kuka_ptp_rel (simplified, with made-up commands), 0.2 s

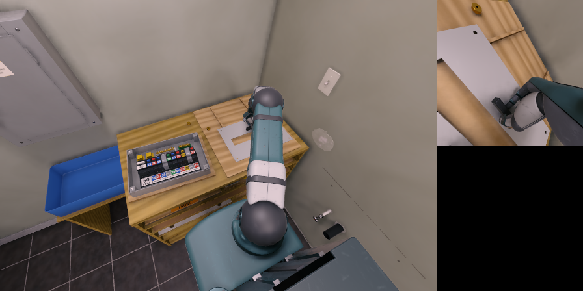R joints 32 69 67 24 -39, 609 -358 43, -33 -24 -91, 94 0 -34, 6, tips 15 31 124, 15 62 125, 7 44 74. Torso joints 748. Base. Head -24 54. Camera 6 143 870, 54 -24 -81, -41 -91 0

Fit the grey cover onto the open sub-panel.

PTP_REL {A1 0.01, A2 -0.07, A3 0.11, A4 -0.06, A5 -0.01}
GRIP(1.9)
SET_thumb({thumb_x 1.0, thumb_y 4.4, thumb_z -0.7})
SET_index({index_x 1.3, index_y -2.5, index_z -0.8})
